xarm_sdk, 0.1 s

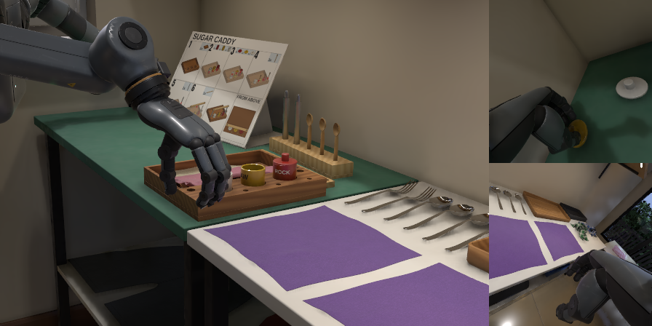R 412 -489 956, 0 -1 -100, 76 -65 1, 55, tips 16 11 124, 27 82 125, 6 83 125, -16 83 121. L 421 796 834, -1 8 -100, -36 -93 -7, 22, tips 17 -28 123, 25 -66 124, 6 -66 125, -13 -41 67. Base. Camera 294 -1378 1264, 20 94 -29, 98 -21 2
right.set_servo_cartesian([412.0, -488.9, 956.3, 179.7, 0.2, 49.4])
right.set_gripper_position(489)
right.move_thumb(16.4, 10.8, 123.6)
right.move_index(26.8, 82.5, 124.6)
right.move_middle(5.6, 82.6, 124.7)
right.move_ring(-15.8, 82.6, 121.4)
left.set_servo_cartesian([420.6, 796.2, 834.0, -176.1, 2.4, -21.1])
left.set_gripper_position(194)
left.move_thumb(17.0, -27.6, 123.2)
left.move_index(25.2, -65.8, 124.4)
left.move_middle(5.6, -66.4, 124.7)
left.move_ring(-13.1, -40.6, 66.6)
base.move(0.0, 0.0, 0.0)

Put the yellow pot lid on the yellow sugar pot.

right.set_servo_cartesian([412.0, -489.1, 956.1, 179.7, 0.2, 49.4])
right.set_gripper_position(494)
right.move_thumb(16.3, 10.9, 123.6)
right.move_index(26.4, 82.7, 124.5)
right.move_middle(5.6, 82.8, 124.8)
right.move_ring(-15.3, 82.8, 121.4)
left.set_servo_cartesian([420.7, 796.2, 829.9, -176.0, 2.4, -21.1])
left.move_thumb(16.9, -27.2, 123.3)
left.move_index(25.5, -65.0, 124.4)
left.move_middle(5.6, -65.7, 124.7)
left.move_ring(-13.2, -40.6, 66.7)
